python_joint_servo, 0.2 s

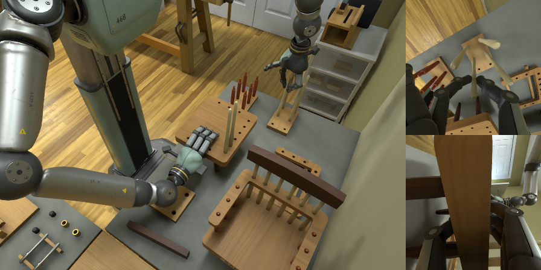R joints 51 54 -105 94 16 50 50, 428 -67 133, 1 100 1, -1 -1 100, 20, tips 0 -19 145, 23 18 146, 0 18 146, -23 18 146. L joints 108 37 -125 96 -65 12 -64, 556 246 174, 0 1 -100, 85 -52 0, 6, tips 0 14 145, 23 -102 129, 0 -10 147, -23 -102 129. Torso joints 812. Base. Camera 694 -522 823, -33 52 -79, 84 54 0
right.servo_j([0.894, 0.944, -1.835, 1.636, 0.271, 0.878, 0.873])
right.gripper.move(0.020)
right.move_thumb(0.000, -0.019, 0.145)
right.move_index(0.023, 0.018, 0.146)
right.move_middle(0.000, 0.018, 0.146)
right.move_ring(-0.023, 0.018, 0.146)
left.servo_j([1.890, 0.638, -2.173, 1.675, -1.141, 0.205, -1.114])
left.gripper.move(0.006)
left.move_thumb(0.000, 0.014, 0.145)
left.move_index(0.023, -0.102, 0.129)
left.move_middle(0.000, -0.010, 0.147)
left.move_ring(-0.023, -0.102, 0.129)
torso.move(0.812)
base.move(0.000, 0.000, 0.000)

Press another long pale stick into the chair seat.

right.servo_j([0.892, 0.942, -1.840, 1.631, 0.265, 0.874, 0.871])
right.gripper.move(0.005)
right.move_thumb(0.000, 0.007, 0.132)
right.move_index(0.023, -0.002, 0.137)
right.move_middle(0.000, -0.002, 0.137)
right.move_ring(-0.023, -0.002, 0.138)
left.servo_j([1.912, 0.642, -2.164, 1.682, -1.161, 0.221, -1.114])
left.gripper.move(0.000)
left.move_thumb(0.000, 0.001, 0.139)
left.move_index(0.023, -0.096, 0.134)
left.move_middle(0.000, 0.011, 0.136)
left.move_ring(-0.023, -0.096, 0.134)
